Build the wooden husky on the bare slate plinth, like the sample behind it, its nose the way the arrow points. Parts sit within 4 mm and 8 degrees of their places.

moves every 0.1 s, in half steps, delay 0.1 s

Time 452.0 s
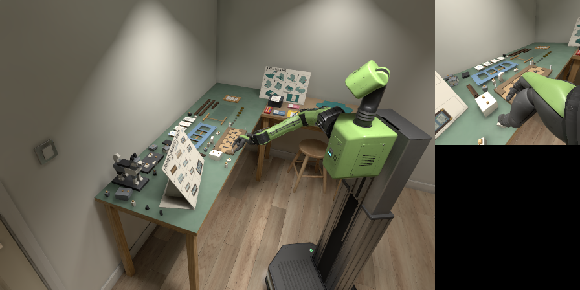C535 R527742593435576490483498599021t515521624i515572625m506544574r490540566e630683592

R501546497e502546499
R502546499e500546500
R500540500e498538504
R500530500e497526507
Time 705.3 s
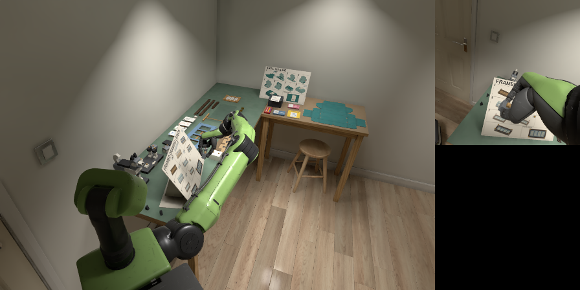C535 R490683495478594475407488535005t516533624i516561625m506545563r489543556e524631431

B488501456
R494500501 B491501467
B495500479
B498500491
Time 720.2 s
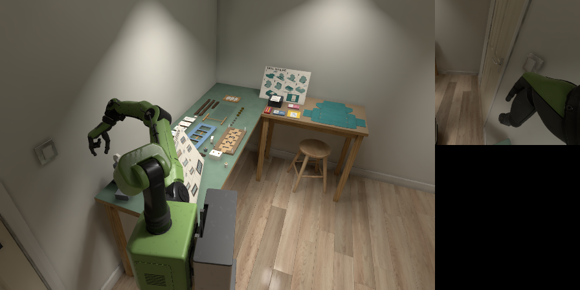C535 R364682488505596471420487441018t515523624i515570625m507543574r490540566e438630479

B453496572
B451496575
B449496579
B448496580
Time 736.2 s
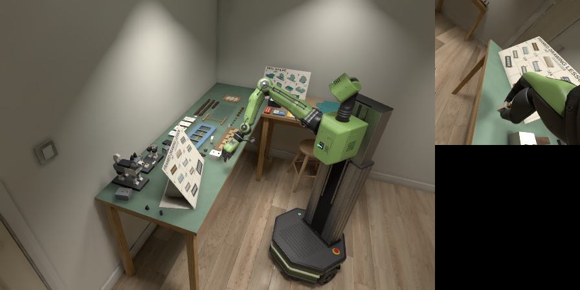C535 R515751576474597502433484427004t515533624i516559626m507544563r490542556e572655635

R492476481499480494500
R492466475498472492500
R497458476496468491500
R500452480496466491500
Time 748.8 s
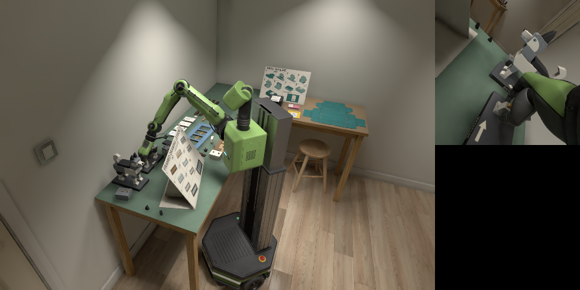C535 R392752567484598506464500407014t515525624i515566626m507543566r489541559e447653617

Rm500500504r500500504
R500494500500498500500m499500502
R500488500498496499500m499500502r500500501
R500482500495492497500m500500502r500500501
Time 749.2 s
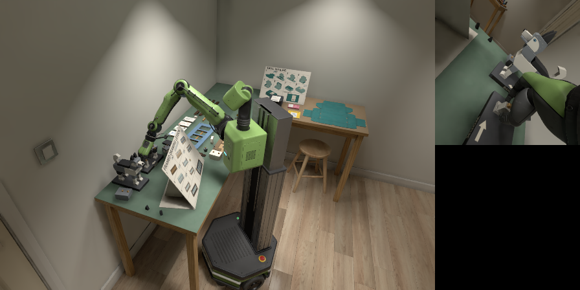C535 R392752567484598506464500407015t515525624i515568626m507542571r490540565e447653617

R498480501493490498500m500500502
R498476501495490497500m500501502
R501476502495492497500
R500484500
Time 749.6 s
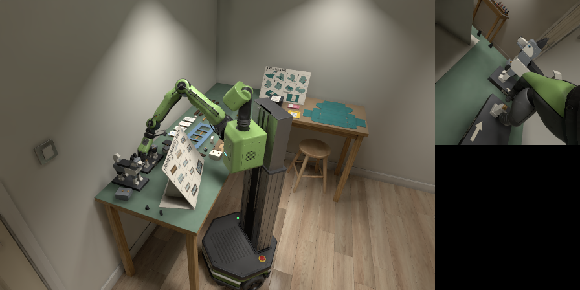C535 R391747567486599501471497404015t515525624i515568626m506543574r490540566e449652619

R500496500499498498500
R500500500
hold
hold
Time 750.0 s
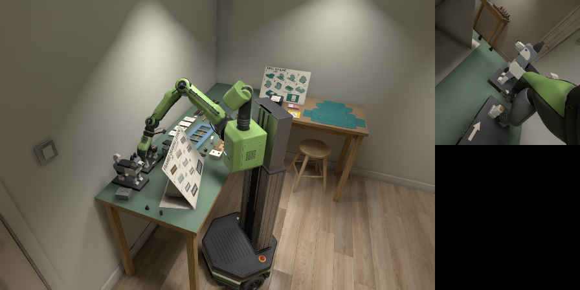C535 R391746567486599500472496404016t515525624i515568626m506543574r490540566e450652619

R500490500e501490502
R500474500e501474502
R500458500e501460502
R502456499e501456502
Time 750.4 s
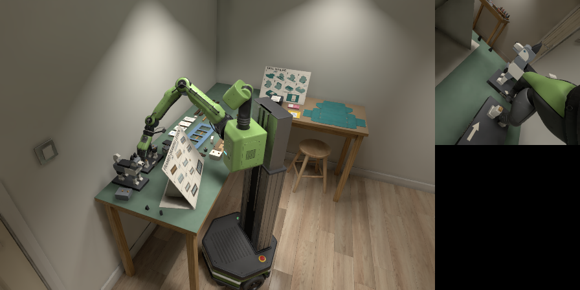C535 R391744567487599500472496404016t515525624i515568626m506543574r490540566e450650619

R502466499e501464502
R502482499e500482500
R500496500
hold
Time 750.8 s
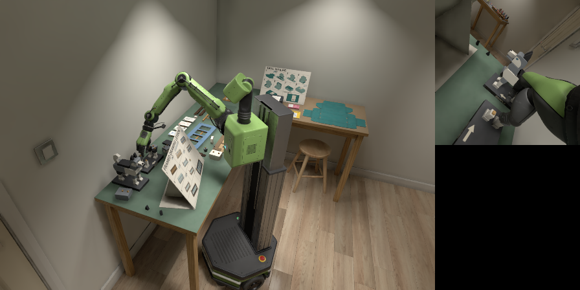C535 R392736567486599500472496404016t515525624i515568626m506543574r490540566e450643619

hold
hold
R499496498
R500492500e500494500
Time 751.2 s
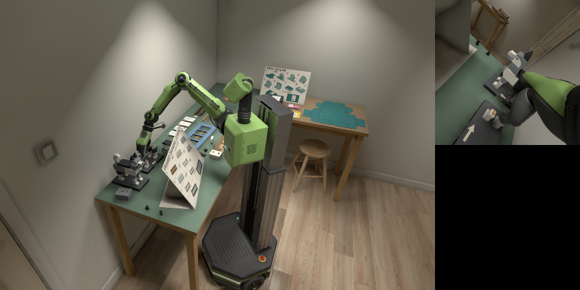C535 R392736567487599500472496404016t515525624i515568626m506543574r490540566e450643619

R500486500e501486502
R500478500e501478502
R502470499e500470500
R502460499e500460500
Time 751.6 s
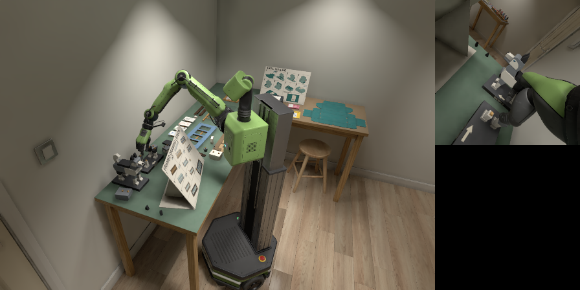C535 R391732567487599500472496404016t515525624i515568626m506543574r490540566e450638619

R502454499e501456502
R500448500e502454501
R500444500e502452501
R500446500e502452501
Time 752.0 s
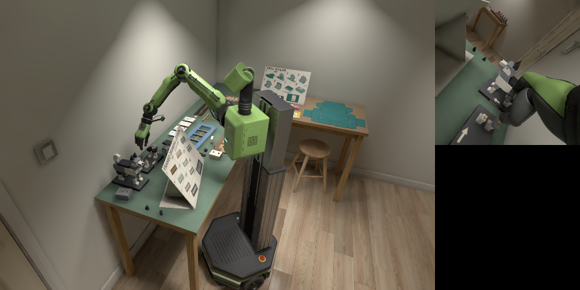C535 R391721567487599499473496404016t515525624i515568626m506543574r490540566e450628619

R502448499e502454501
R502452501e500456500
R502452501e500454500
R501452502e500454500
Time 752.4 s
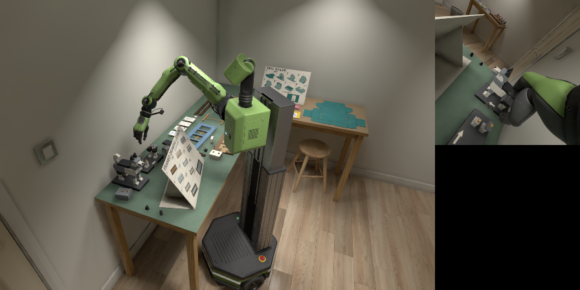C535 R391711567487599499473496404016t515525624i515568626m506543574r490540566e450618619

R501452502e500454500
R502452501e501454502
R502452501e501454502
R502452501e500454500
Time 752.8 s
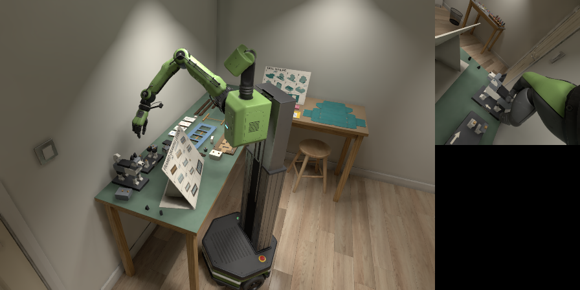C535 R391702567487599499473496404016t515525624i515568626m506543574r490540566e450610619

R502452501e500454500
R502452501e500454500
R502452501e500454500
R502454501e500454500
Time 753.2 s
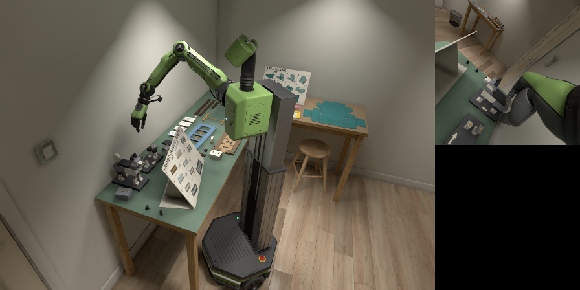C535 R391692567487599499473496404016t515525624i515568626m506543574r490540566e450600619

R502452501e500454500
R502452499e500454500
R502450499e500454500
R502452501e500454500
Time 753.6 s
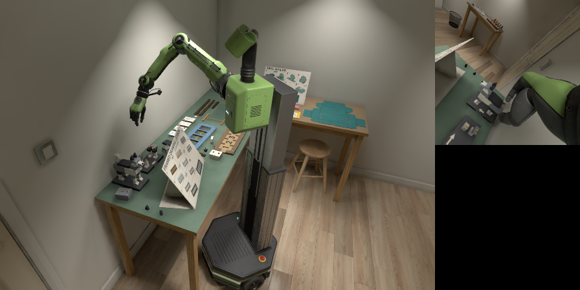C535 R391682567487599499473496404016t515525624i515568626m506543574r490540566e450590619

R502452501e501456502
R502452501e501456502
R502452501e500454500
R502454501e500454500
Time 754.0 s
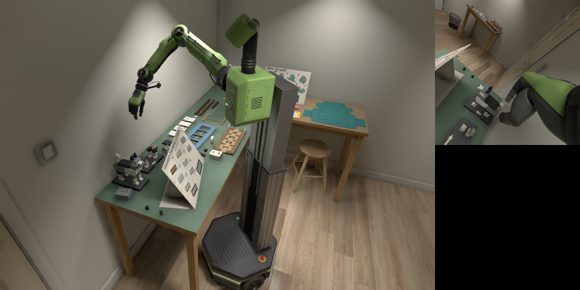C535 R391672567487599499473496404016t515525624i515568626m506543574r490540566e450580620

R502458501e500456500
R502464499e498458501
R502474499e498468501
R500484500e500480500
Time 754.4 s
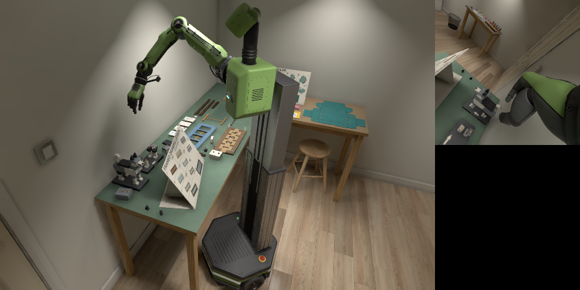C535 R392663567486599500472496404016t515525624i515568626m506543574r490540566e450569619

R500492500e500492500
hold
hold
R504520513495504497500t500499500i500501500
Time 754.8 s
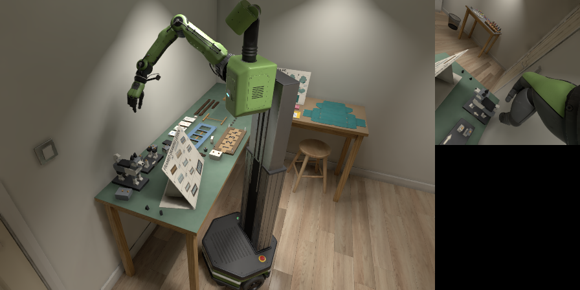C535 R392662567487599500472496404016t515525624i515568626m506543574r490540566e450568620

R511542530492508494500t500495500i500506500
R519564549489510493500
R526576559487512491500t500496500
R536582562487514491500
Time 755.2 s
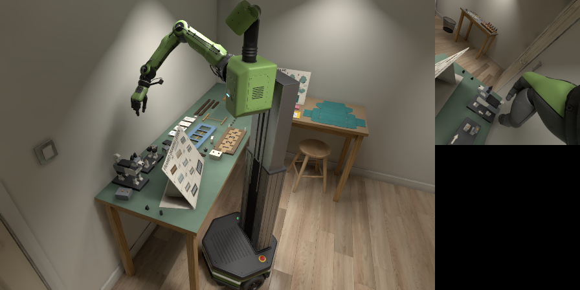C535 R395672574490599494467492406022t515521624i515573626m506543574r490540566e451576626

R541582559489514491500
R546580553489514491500
R549580552489514491500
R553576551491514492500
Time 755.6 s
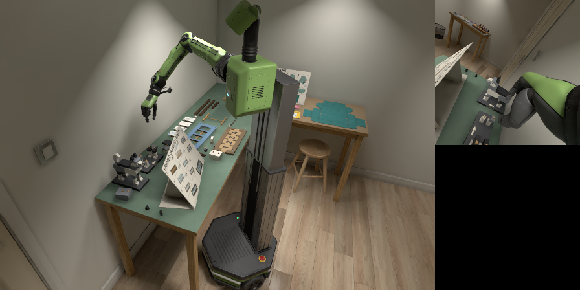C535 R405692588497599485455485412024t515520624i515574626m506543574r490540566e460597641

R558574551493516492500
R563572548493516492500
R566570545493516492500
R569568542494516494500
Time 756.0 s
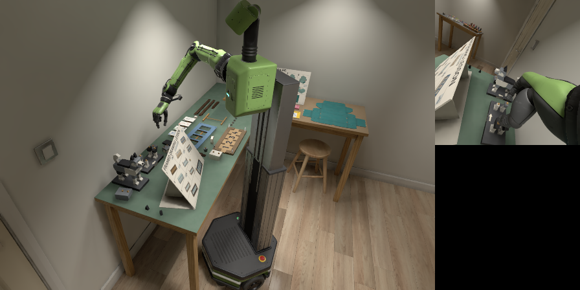C535 R417706597500598480446483418024t515520624i515574626m506543574r490540566e469607647

R573566540494516494500
R578564537496516493500
R582562536498516492500
R583558533498516492500
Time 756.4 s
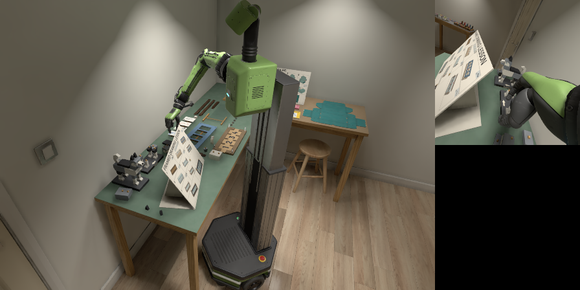C535 R432720605502597475435483426024t515520624i515574626m506543574r490540566e483619652

R585556530498516492500
R587554526500516492500
R591552522500516492500
R592550520502518493500
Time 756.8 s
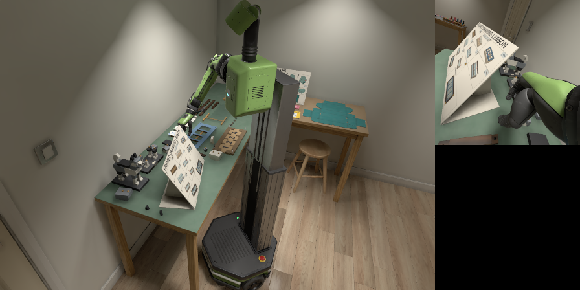C535 R453733612505596474425486436024t515520624i515574626m506543574r490540566e503629654

R591550518506518494500
R592550514510520493500
R586550509517520493500
R568550504525518492500
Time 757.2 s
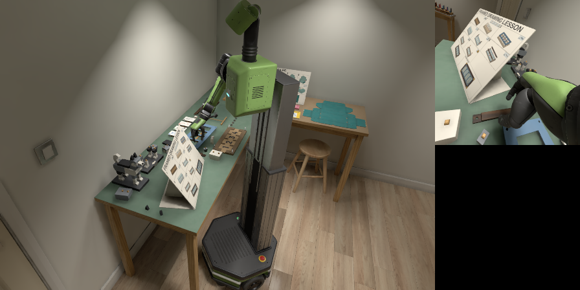C535 R470743616505597478417492445024t515520624i515574626m506543574r490540566e516634652

R548544500529516493500
R527534498524512497500
R512520498516508499500
R504508499510504499500
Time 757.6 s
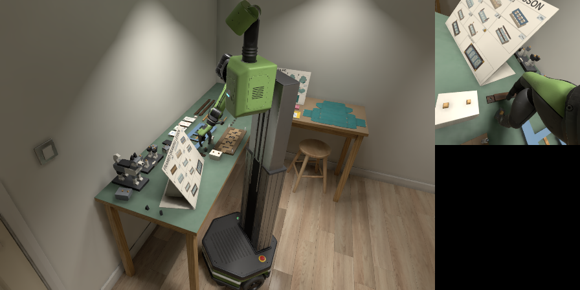C535 R480752617507600495411504454024t515520624i515574626m506543574r490540566e529639648

hold
hold
hold
R500510506493504504500
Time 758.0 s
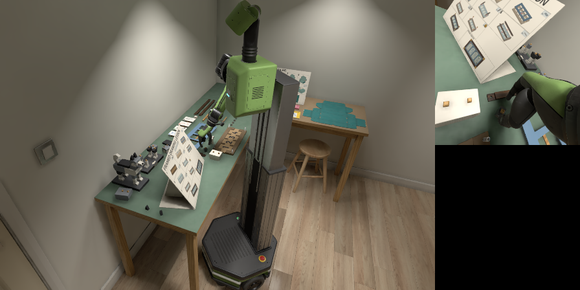C535 R480752617508600498411506455024t515520624i515574626m506543574r490540566e530640647

R499518509490506507500
R500522506496504507500
R501524502504502507500
R501528498506502506500
